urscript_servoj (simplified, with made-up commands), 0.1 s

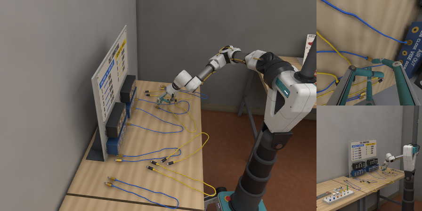R joints 31 72 -56 119 33 -74 88, 539 -466 50, 40 -29 -87, 70 -51 50, 35, tips 0 41 169, 14 8 199, -13 8 200. Torso joints 450. Base. Camera 672 849 1052, -7 -79 -61, -100 6 3
servoj([0.5334, 1.2583, -0.9779, 2.0724, 0.5814, -1.2944, 1.5384])
rq_move(204)
set_thumb([0.000, 0.041, 0.169])
set_index([0.014, 0.008, 0.199])
set_middle([-0.013, 0.008, 0.200])
set_torso([0.450])
set_base([0.000, 0.000, 0.0000])

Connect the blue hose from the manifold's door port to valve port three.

servoj([0.5080, 1.2262, -1.0195, 2.0229, 0.5137, -1.2486, 1.5662])
set_thumb([0.000, 0.041, 0.170])
set_index([0.014, 0.007, 0.199])
set_middle([-0.013, 0.007, 0.200])
set_base([0.000, 0.000, 0.0005])
